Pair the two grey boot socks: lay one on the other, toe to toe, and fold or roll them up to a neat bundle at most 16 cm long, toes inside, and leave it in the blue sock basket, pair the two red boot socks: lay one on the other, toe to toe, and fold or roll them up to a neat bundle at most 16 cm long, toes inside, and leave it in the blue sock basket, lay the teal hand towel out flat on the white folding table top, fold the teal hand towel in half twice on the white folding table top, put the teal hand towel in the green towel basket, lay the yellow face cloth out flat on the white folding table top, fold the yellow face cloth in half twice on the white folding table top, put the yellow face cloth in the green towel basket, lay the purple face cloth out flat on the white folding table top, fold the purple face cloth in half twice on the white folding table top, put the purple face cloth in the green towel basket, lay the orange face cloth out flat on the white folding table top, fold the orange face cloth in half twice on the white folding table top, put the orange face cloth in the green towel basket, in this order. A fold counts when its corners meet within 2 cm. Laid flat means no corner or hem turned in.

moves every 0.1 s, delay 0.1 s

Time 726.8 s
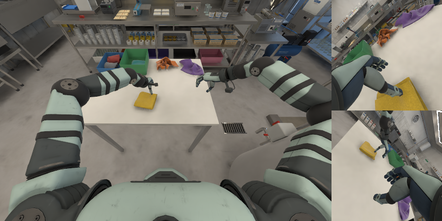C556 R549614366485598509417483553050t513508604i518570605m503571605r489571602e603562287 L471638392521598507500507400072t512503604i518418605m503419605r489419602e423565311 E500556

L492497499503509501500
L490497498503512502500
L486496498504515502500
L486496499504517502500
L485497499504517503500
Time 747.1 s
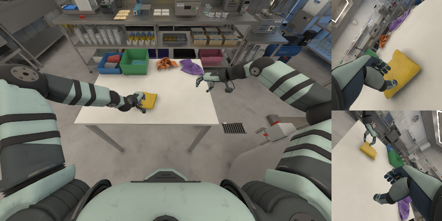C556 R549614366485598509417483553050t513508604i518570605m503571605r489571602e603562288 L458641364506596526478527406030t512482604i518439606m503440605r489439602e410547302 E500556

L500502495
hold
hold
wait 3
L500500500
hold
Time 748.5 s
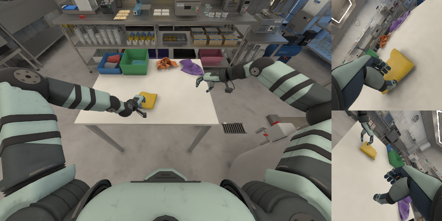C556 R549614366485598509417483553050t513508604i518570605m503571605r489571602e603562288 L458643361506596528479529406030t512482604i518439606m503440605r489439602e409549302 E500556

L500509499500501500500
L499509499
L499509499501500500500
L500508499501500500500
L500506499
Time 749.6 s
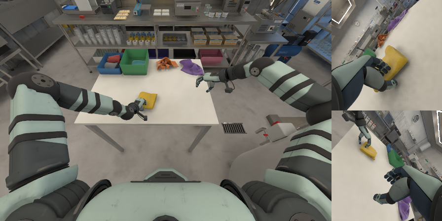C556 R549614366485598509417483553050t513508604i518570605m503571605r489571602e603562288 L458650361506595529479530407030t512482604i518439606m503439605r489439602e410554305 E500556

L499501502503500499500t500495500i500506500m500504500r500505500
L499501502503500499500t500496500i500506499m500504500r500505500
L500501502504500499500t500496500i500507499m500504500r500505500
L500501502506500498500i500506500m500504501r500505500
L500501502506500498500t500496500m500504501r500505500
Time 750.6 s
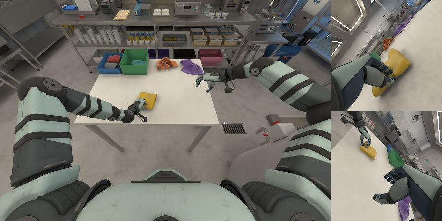C556 R549614366485598509417483553050t513508604i518570605m503571605r489571602e603562288 L459649364510590542480543412009t512473605i518453607m503451606r489454603e410559306 E500556

Lt500497499i500508498m500507499r500507499
L499501499501500500500i500507498m500507499r501506499
Lt500494499i499504499m501503499
L499502499t501485496i499507497m501504497
Lt502477492i498510495m501506496
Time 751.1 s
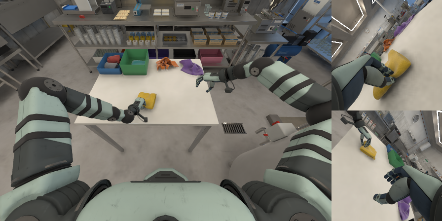C556 R549614366485598509417483553050t513508604i518570605m503571605r489571602e603562288 L459649364510590543480544412005t512474606i518458605m503455607r489460603e411559306 E500556

Lt503473490i498513494m501507496
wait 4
L500500499
L499497499
L499494500
L500491500
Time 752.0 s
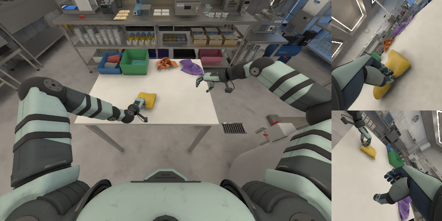C556 R549614366485598509417483553050t513508604i518570605m503571605r489571602e603562288 L459649364510590543480544412002t512472606i518459605m504457605r490460603e410559306 E500556

L500488500m500506497
L499486500
L499487500
L500488500
L500491500e496497497
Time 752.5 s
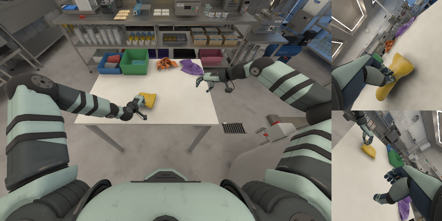C556 R549614366485599509417483553050t513508604i518570605m503571605r489571602e603562288 L459643365510590543480544412001t512472605i518459605m504458605r490461602e409554304 E500556

L500494500
hold
L499498499
L499499499
hold
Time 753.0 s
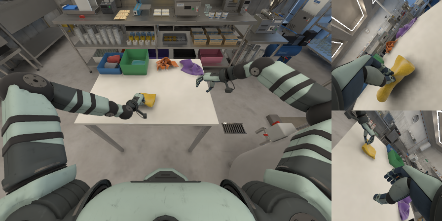C556 R549614366485599509417483553050t513508604i518570605m503571605r489571602e603562288 L459641365510590543480544412001t512472605i518459605m504458605r490461602e408553303 E500556

hold
L500498500500500501500
L500495500499500501500
L500491502498500501500
L500488503497499500500
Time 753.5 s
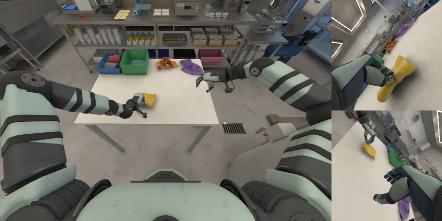C556 R549614366485599509417483553050t513508604i518570605m503571605r489571602e603562288 L459640365509590542480543412001t512472605i518459605m504458605r490461602e408552303 E500556

L500486504496498501500
L499485506496498501500
L500484507496498501500
L501484508496498501500
L501485508495499501500
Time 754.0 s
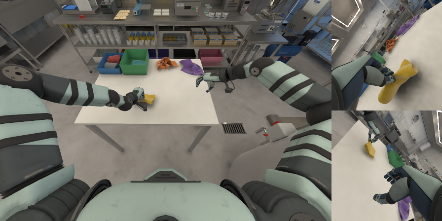C556 R549614366485599509417483553050t513508604i518570605m503571605r489571602e603562288 L459632369507593536482536409001t512472606i518459605m504458605r490461602e409546301 E500556

L501486509495499501500
L500487510495498502500
L501488511495498501500
L502489511496498501500
L501490509497499501500
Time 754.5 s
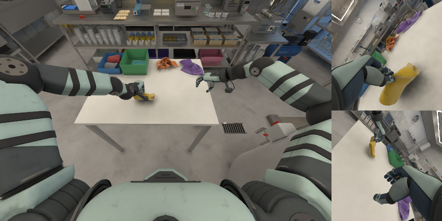C556 R549614366485599509417483553050t513508604i518570605m503571605r489571602e603562288 L460626374505596527484527405001t512472606i518459605m504458605r490461602e413541301 E500556

L501493506497499501500
L499496504
hold
L499499499
hold
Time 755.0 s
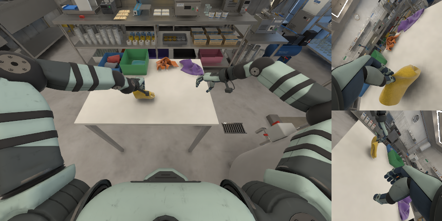C556 R549614366485599509417483553050t513508604i518570605m503571605r489571602e603562287 L460624377503597524485524404001t512472606i518459605m504458605r490461602e416539301 E500556

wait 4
L500498500
L500497500499500500500
L500495501499499500500
L500493502499498500500
L500492502499498499500
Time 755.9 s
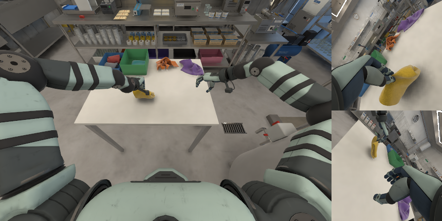C556 R549614366485599509417483553050t513508604i518570605m503571605r489571602e603562287 L460623377503597523486523404001t512472606i518459605m504458605r490461602e417539301 E500556

L500492502498498499500
L499494502
L500496501
hold
hold
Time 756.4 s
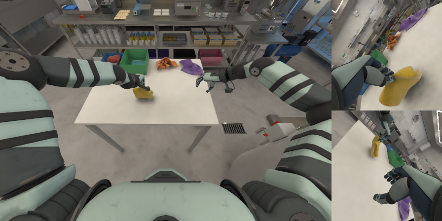C556 R549614366485598509417483553050t513508604i518570605m503571605r489571602e603562288 L461620379503598521488521403001t512472606i518460605m504458605r490461602e418537301 E500556

L499499499
hold
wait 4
L499501497
L499503496501499500500
L499506493503498500500
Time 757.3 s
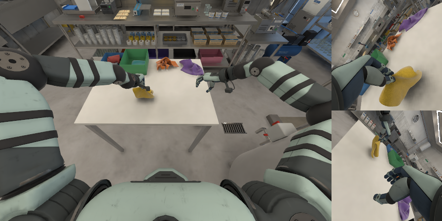C556 R549614366485598509417483553050t513508604i518570605m503571605r489571602e603562287 L460620379503598521488521403001t512472606i518460605m504458605r490461602e418537301 E500556

L499510490504498500500
L499513488505498500500e496509504
L499514487505498500500
L498515486505498500500
L498516486505499500500
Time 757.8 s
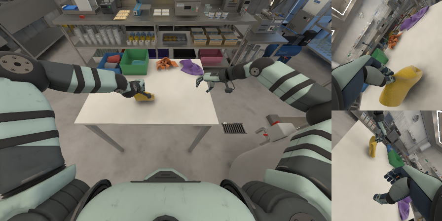C556 R549614366485598509417483553050t513508604i518570605m503571605r489571602e603562288 L460626374502596528492528404001t512472606i518460605m504458605r490461602e417540302 E500556

L499516487505499499500
L499516487505499499500
L499516487505499500500
L499516487505499500500
L499516486504499500500
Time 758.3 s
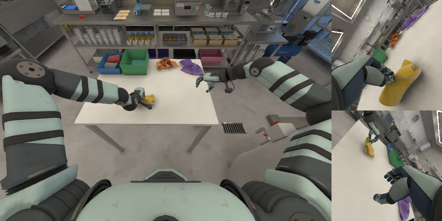C556 R549614366485599509417483553050t513508604i518570605m503571605r489571602e603562288 L460634368502593536494536407001t512472605i518459605m504458605r490461602e416545304 E500556

L499516487504499499500
L499517487505499499500
L499516488505499500500m500506497
L500515490504500500500i498513494
L500513492503500500500
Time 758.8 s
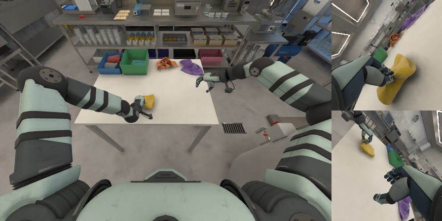C556 R549614366485599509417483553050t513508604i518570605m503571605r489571602e603562288 L459643362502590544496544410001t512471605i518459605m504457605r490461602e418552307 E500556

L500509494
L500506496t503474490
L499503498
hold
hold
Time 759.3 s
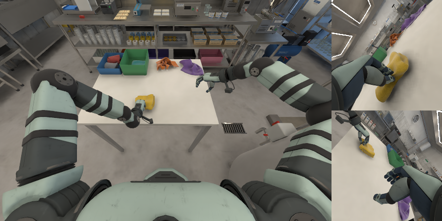C556 R549614366485598509417483553050t513508604i518570605m503571605r489571602e603562288 L459648360501589546496546412000t512471605i519459605m504457605r490461602e421555309 E500556

L500500499
Lm500507497
hold
Lt503475490
Lt503483493i498506497m500501498r499495501
Lt502499498i499492500m500490500r499488501
Lt501510499i500484501m500486500r499481501
L499500499t502513499i500483500m500486500r500480500
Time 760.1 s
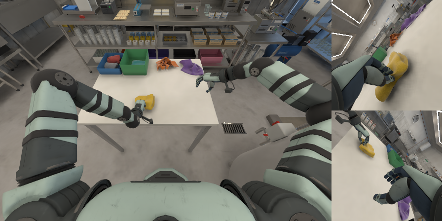C556 R549614366485598509417483553050t513508604i518570605m503571605r489571602e603562288 L459648360501589546496546411002t511470605i518456606m503454605r489457603e421555309 E500556

Lt501513500i500484499m500487500r501487499
L499499499500500499500t500506500i499493499m500494500
Li500498499m500498500
L500499498i500501500
L500499498500501500500t500499500
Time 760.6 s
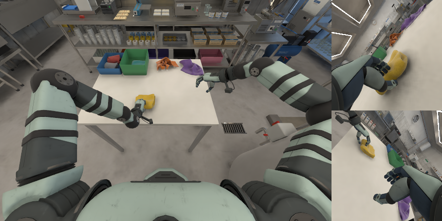C556 R549614366485599509417483553050t513508604i518570605m503571605r489571602e603562288 L459648360502589546496546411032t513483604i517438605m503439605r490439602e421555309 E500556

hold
hold
hold
hold
L499495499499500500500t500505500i500496500m500496500r500496500
L499491499497501500500t500508500i500493500m500492500r500492500
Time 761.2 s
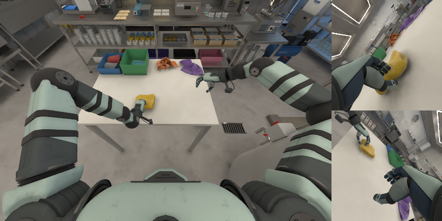C556 R549614366485598509417483553050t513508604i518570605m503571605r489571602e603562288 L459648359502589546496546411031t513482604i518439605m503439605r490439602e421554309 E500556

L498485500495503500500t500511500i500490500m500489500r500490500
L497481500494506500500t500512500i500489500m500489500r500489500e490478488
L495481501493509501500e488477486
L493483502494512502500
L491485505495515501500
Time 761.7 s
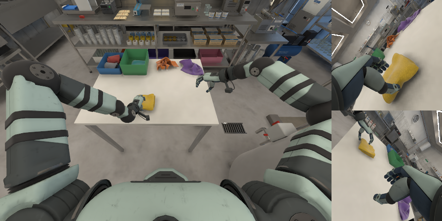C556 R549614366485598509417483553050t513508604i518570605m503571605r489571602e603562288 L458640359505593537488538408057t513495604i518426605m503426605r490426602e416545304 E500556

L488487507496516501500
L486489509497516501500
L486491510497516501500
L486492511496516501500
L486494512496517501500
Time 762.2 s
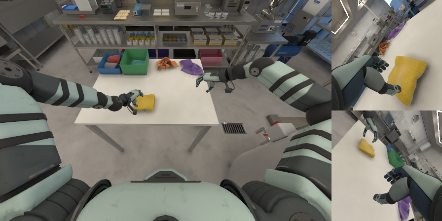C556 R549614366485599509417483553050t513508604i518570605m503571605r489571602e603562288 L453635364512595528462530413060t513497604i518425605m503425605r490424602e409540297 E500556

L486496511497517501500
L486498511498517500500
L486500511499516499500
L487501511500516499500
L487502512500516499500
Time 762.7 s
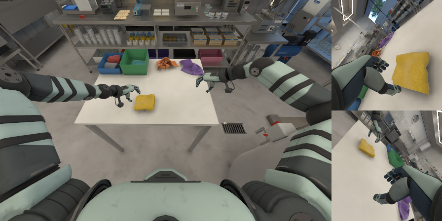C556 R549614366485599509417483553050t513508604i518570605m503571605r489571602e603562288 L446633370518597519436526428060t513497604i518425605m503425605r490424602e405544297 E500556

L487502513501516499500
L488503512501515499500
L489504510500513500500
L492503507500509500500
L496502503500506500500
